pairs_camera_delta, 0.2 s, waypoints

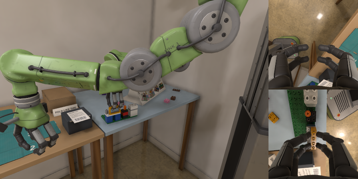R -105 91 853, -2 95 32, 56 28 -78, 10, tips 18 -12 146, 18 15 146, -18 13 146, -18 -13 146. L -296 181 490, -2 94 33, -91 -16 38, 23, tips 19 19 130, 18 -20 130, -18 -19 131, -18 19 131. Base. Camera 467, 3 -94 -34

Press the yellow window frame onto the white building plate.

R: position x=+0 y=+1 z=+1 rotation rx=+0.1 ry=-0.1 rz=+0.0 grip=+1 thumb thumb_x=+0 thumb_y=-1 thumb_z=+0 index index_x=+0 index_y=+0 index_z=+0 middle middle_x=+0 middle_y=+0 middle_z=+0 ring ring_x=+0 ring_y=+0 ring_z=+0 | L: position x=-1 y=+0 z=+0 grip=-1 thumb thumb_x=+0 thumb_y=+0 thumb_z=+0 index index_x=+0 index_y=+0 index_z=+0 middle middle_x=+0 middle_y=+0 middle_z=+0 ring ring_x=+0 ring_y=+0 ring_z=-1 | base forward=+0 left=+0 turn_left=+0.0
